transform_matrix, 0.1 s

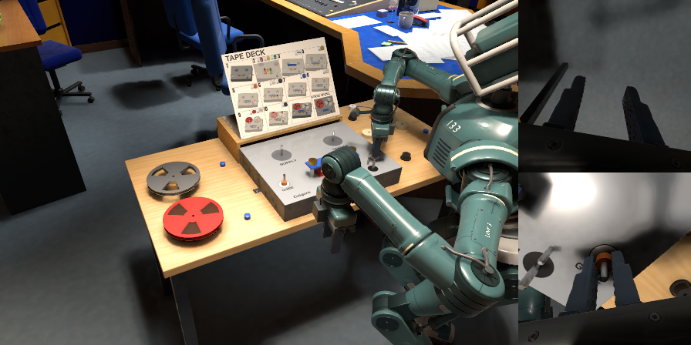R 303 -148 90, -1 0 -100, 16 -99 0, 16. L 350 399 179, 0 0 -100, -55 83 0, 41. Base. Camera 274 1056 838, 28 -76 -59, -94 -34 -2
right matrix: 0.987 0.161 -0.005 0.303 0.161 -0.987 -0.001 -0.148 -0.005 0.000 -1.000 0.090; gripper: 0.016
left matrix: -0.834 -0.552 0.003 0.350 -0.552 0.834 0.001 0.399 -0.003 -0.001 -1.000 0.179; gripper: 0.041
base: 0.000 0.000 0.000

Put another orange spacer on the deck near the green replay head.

right matrix: 0.987 0.161 -0.005 0.302 0.161 -0.987 -0.001 -0.148 -0.005 0.000 -1.000 0.085; gripper: 0.000
